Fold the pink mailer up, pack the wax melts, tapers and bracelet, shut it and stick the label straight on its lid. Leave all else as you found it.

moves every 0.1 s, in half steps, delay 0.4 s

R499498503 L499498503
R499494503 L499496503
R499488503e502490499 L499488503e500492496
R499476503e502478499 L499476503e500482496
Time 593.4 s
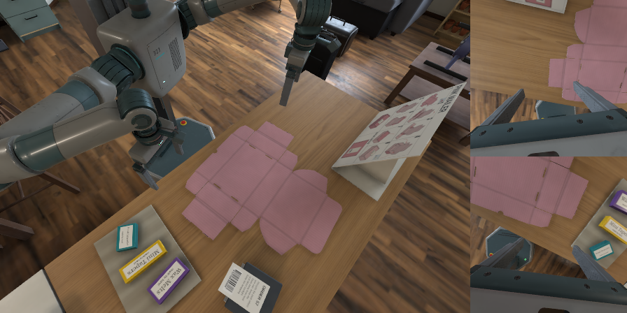C558 R447659331500600500458500409128e369606303 L548639402500600500458500409128e537585486

R499464503e502464499 L499464503e500468496
R499454503e502454499 L499454503e500458496
R499442503e503444501 L499444503e499448496
R499432503e504440500 L499432503e498442494
R499428503e504438500 L499428503e498442494
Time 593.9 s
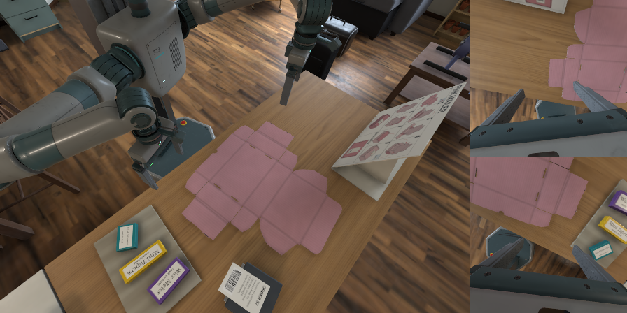C558 R447657331500600500458500409128e369604303 L548638402500600500458500409128e537583486

R499434503e504438500 L497432503e499442496
R499436503e504438500 L499436503e499444496
R499442503e502442499 L500444504e500446496
R499442503e502442499 L500444504e500446496
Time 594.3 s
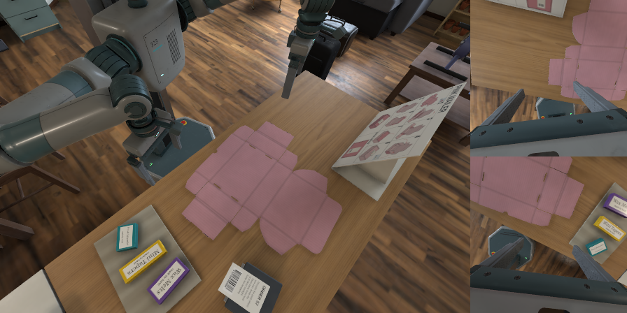C558 R447649331500600500458500409128e369596303 L548629402500600500458500409128e536575486

R499442503e502442499 L499444503e500446496
R499442503e502440499 L499440503e500446496
R499440503e502440499 L499440503e500444496
R499436503e504438500 L499436503e499442496
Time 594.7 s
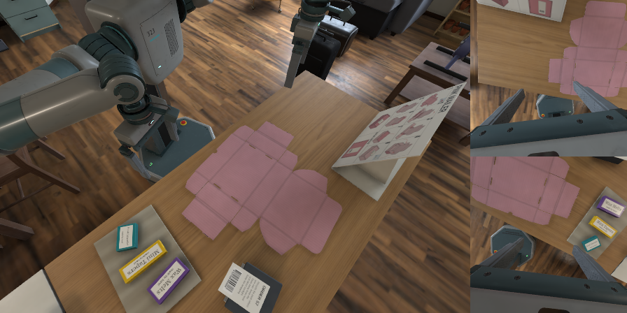C558 R447638331500600500458500409128e369586303 L548618402500600500458500409128e536565486

R499440503e504440499 L499440503e499444496
R500438504e504440500 L497438503e499444496
R500442504e502444499 L497444503e500448496
R499440503e502444499 L499442503e500448496
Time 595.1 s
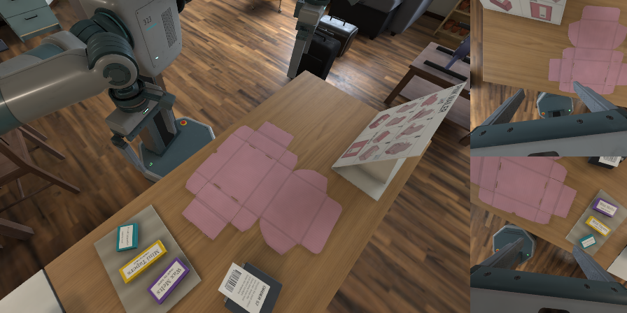C558 R447629331500600500458500409128e369576303 L548609402500600500458500409128e536555486

R499440503e502442499 L500440504e500446496
R499440503e502442499 L500440504e500446496
R497442503e502442499 L500440504e500446496
R497442503e502440499 L499442503e500446496
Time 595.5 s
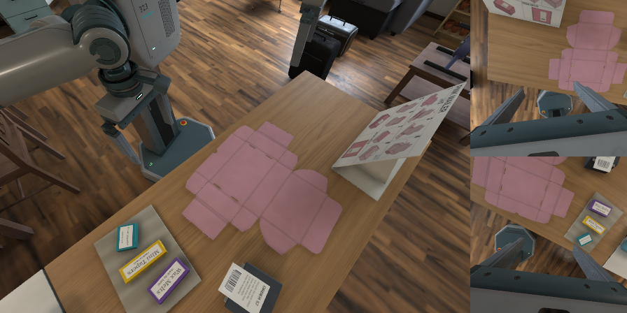C558 R447619331500600500458500409128e369567303 L548599402500600500458500409128e536546486

R499442503e502440499 L499442503e500444496
R499446503e502442499 L497448503e500446496
R500456504e504448499 L497456503e503454497
R500468504e502462499 L499468503e501468497
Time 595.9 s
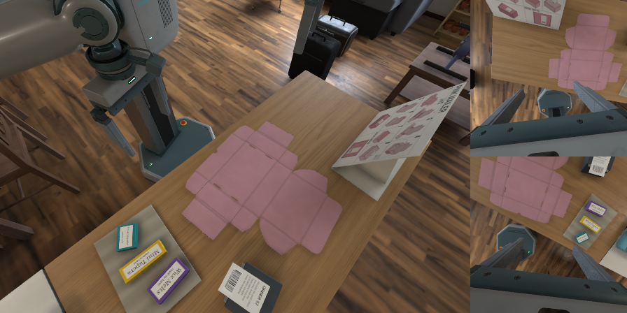C558 R447609331500600500458500409128e369557303 L548590402500600500458500409128e536536486

hold
R499490503 L500492504
hold
hold
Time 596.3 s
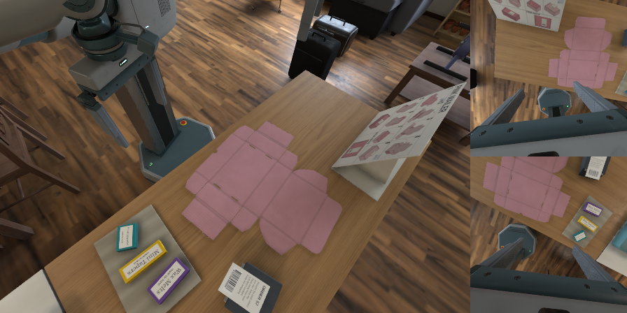C558 R447601331500600500458500409128e369548303 L548581402500600500458500409128e536527486

hold
L493542537496500495460
L486590570492500490460
L481630600490500485460e545548626
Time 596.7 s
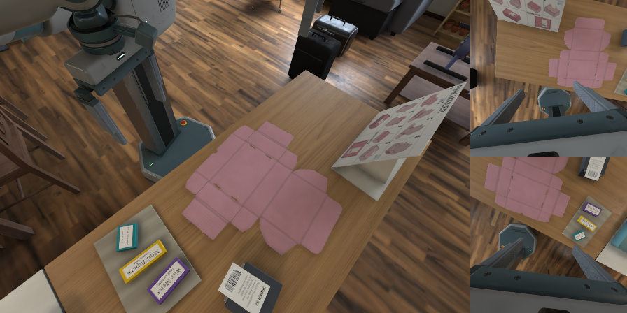C558 R447599331500600500458500409128e369546303 L548579402500600500458500409128e537525486

L479644611487500484462
L476646614489500483500
L472648611490500485500
L473648609490500485500
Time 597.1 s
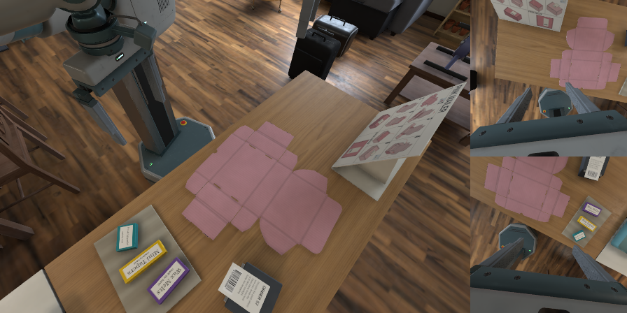C558 R447599331500600500458500409128e369546303 L547588408504600498458500409088e539527492

L474648611488500485500e513580611
L475648613488500485500
L475648613488500485500
L475648613490500485500
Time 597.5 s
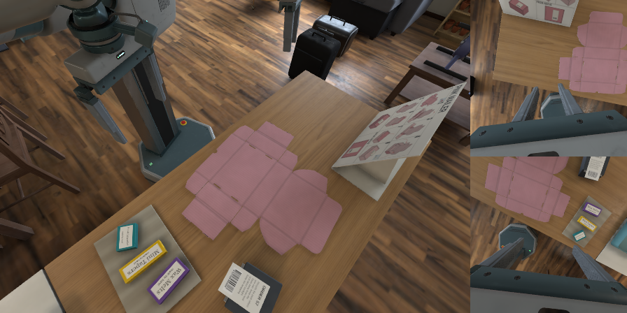C558 R447599331500600500458500409128e368546303 L544613426514599492458498409050e545536514

L475642608490498485500e489606599
L481604578491500488500e487578572
L487556544495500493500e492544540
hold
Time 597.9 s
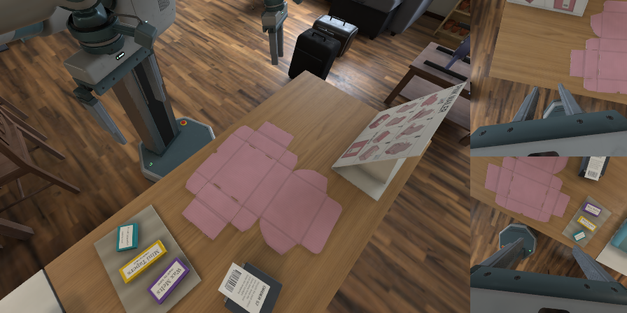C558 R447599331500600500458500409128e368546303 L540638444523596485458496409050e547551532

hold
hold
hold
hold
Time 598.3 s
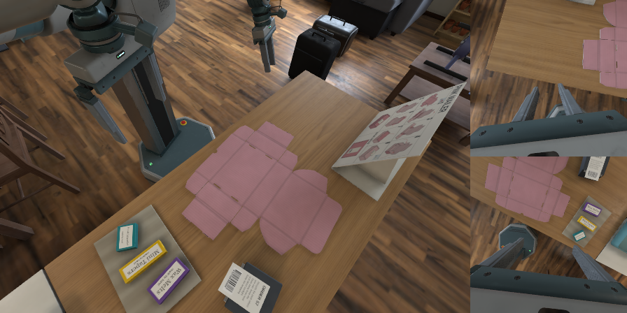C558 R447598331500600500458500409128e369546303 L538654456529594481458494409050e545565545

hold
L500496504
hold
hold
hold
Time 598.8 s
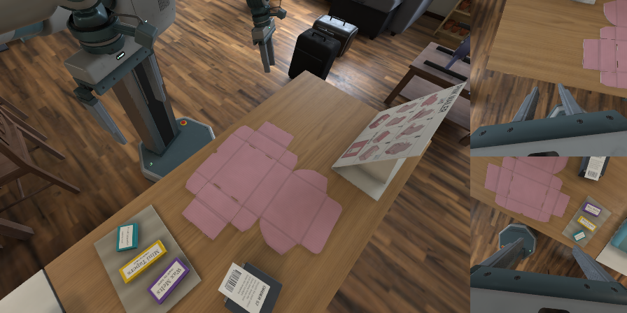C558 R447599331500600500458500409128e369546303 L538654456529594481458495409050e545565546

hold
R500498504
R501500508502502499500
R504502516504504499500
R507506525508506499500
R512508536512508498500
R515512545516512498500
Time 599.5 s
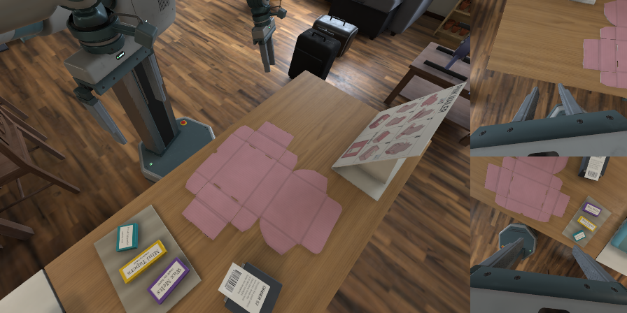C558 R447599331500600500458500409128e369545303 L538654457529594481458495409050e545565546

R522514556520516497500
R523516566525520497500
R527514575529524497500
R528514584534528500500
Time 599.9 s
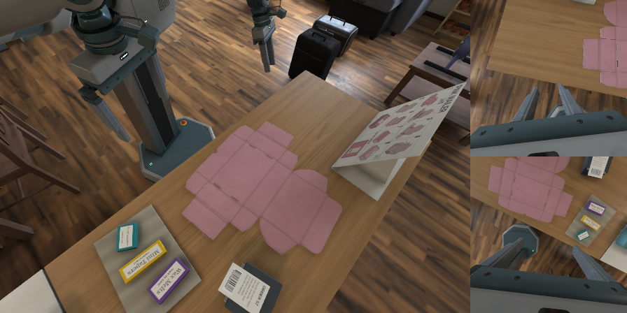C558 R449600334500600504456504410128e370545303 L538654457529594481458495409050e545565546

R531512591537530501500
R534508598540536504500e526496496
R537504606545540506500e529496497
R539500612549546511500e531498497
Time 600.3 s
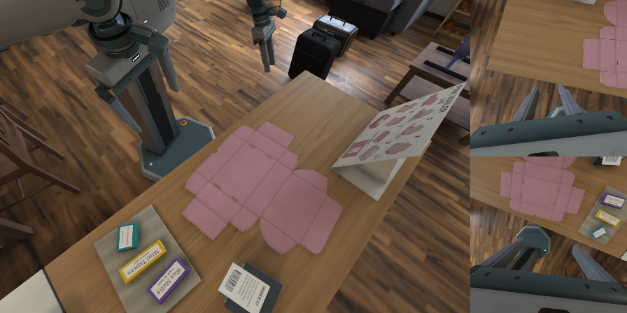C558 R453603344503599516447515417128e372545302 L538654457529594481458495409050e545565546

R542496615553550514500e533504496
R547490615555554520500e536506494
R550484614559558524500e536506494
R555480609561562530500
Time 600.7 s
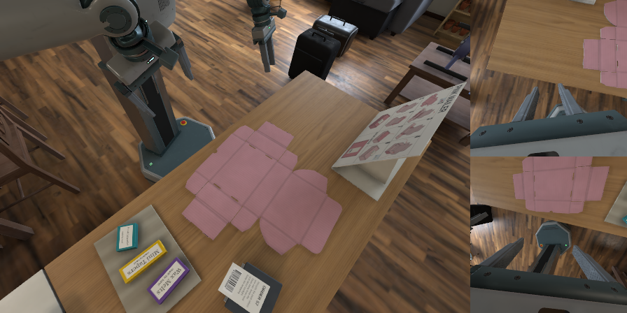C558 R458604359506593537431531434128e376545302 L538654457529594481458495409050e545565546

R561476603563566536500
R566474594564570544500
R573474583566574549500
R581478570568576555500
